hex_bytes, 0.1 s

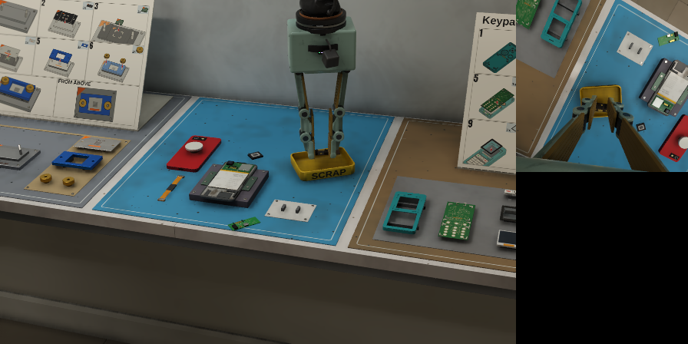R 94 740 1480, 0 100 0, -100 0 -2, 27. Camera 796, -2 47 88, 100 4 0

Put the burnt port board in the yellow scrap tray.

7FF7FF851800800800FFF
